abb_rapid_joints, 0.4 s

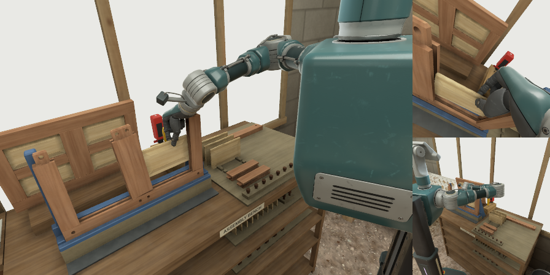R joints 92 54 -101 125 43 -78 104, 526 -143 234, 12 13 -98, 92 -38 7, 0, tips 13 38 123, 16 54 125, 6 45 63, -10 43 56, -22 42 51. Torso joints 761. Base. Camera 69 388 567, 47 -77 -43, -87 -49 -8
MoveAbsJ [92.5,54.2,-101.5,124.8,43.3,-78.2,103.9], vmax, fine, tool0;
g_MoveTo 0.0;
Set_thumb [12.7,37.8,123.1];
Set_index [16.3,54.3,125.2];
Set_middle [6.4,45.0,62.7];
Set_ring [-10.4,43.0,55.7];
Set_little [-22.0,42.0,51.1];
Set_torso [760.7];
Set_base [0.0,0.0,0.0];

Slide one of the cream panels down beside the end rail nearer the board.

MoveAbsJ [91.7,55.2,-100.2,125.4,41.9,-75.2,106.0], vmax, fine, tool0;
Set_thumb [23.0,77.0,100.0];
Set_index [25.5,14.2,97.7];
Set_middle [6.4,45.0,62.6];
Set_ring [-10.6,43.3,55.5];
Set_little [-21.6,42.0,51.2];
